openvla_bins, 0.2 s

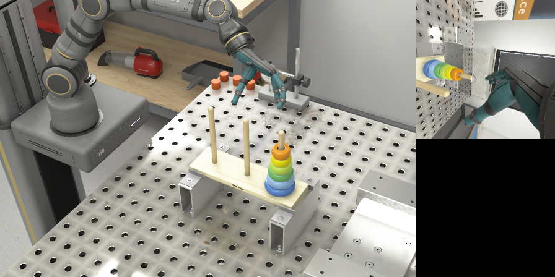R 107 -78 1302, -14 99 -8, 96 12 -25, 81, tips 13 -11 103, 18 88 105, 3 89 106. Base. Camera 1114, -6 -77 -63

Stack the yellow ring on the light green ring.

103 110 133 128 128 128 255 128 128 128 128 128 128 128 128 128 128 128 128
